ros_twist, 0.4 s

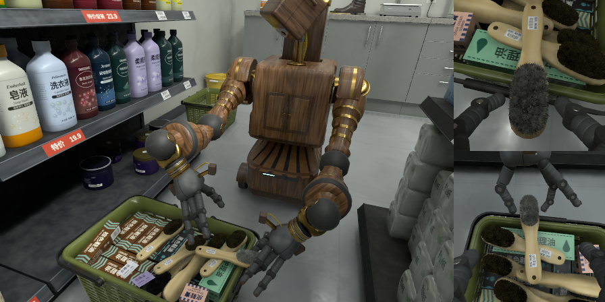R 747 -88 384, -2 61 -79, 99 10 5, 115, tips 0 -68 146, 23 103 129, 0 65 147, -23 103 129. L 742 32 274, 8 -64 -76, -100 -9 -4, 56, tips 0 38 145, 23 -102 130, 0 -35 147, -23 -102 130. Camera 1327 137 880, -85 -29 -44, -33 94 3

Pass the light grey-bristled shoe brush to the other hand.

right_twist: {linear: {x: 0.004, y: 0.008, z: 0.000}, angular: {x: 0.00, y: 0.00, z: 0.01}}
right_gripper: {position: 0.097}
right_thumb: {thumb_x: 0.000, thumb_y: 0.007, thumb_z: 0.002}
right_index: {index_x: 0.000, index_y: 0.000, index_z: 0.000}
right_middle: {middle_x: 0.000, middle_y: -0.017, middle_z: 0.001}
right_ring: {ring_x: 0.000, ring_y: 0.000, ring_z: 0.000}
left_twist: {linear: {x: 0.004, y: 0.009, z: 0.000}, angular: {x: 0.00, y: 0.00, z: 0.01}}
left_gripper: {position: 0.027}
left_thumb: {thumb_x: 0.000, thumb_y: -0.019, thumb_z: -0.004}
left_index: {index_x: 0.000, index_y: 0.007, index_z: 0.008}
left_middle: {middle_x: 0.000, middle_y: 0.031, middle_z: -0.008}
left_ring: {ring_x: 0.000, ring_y: 0.006, ring_z: 0.006}
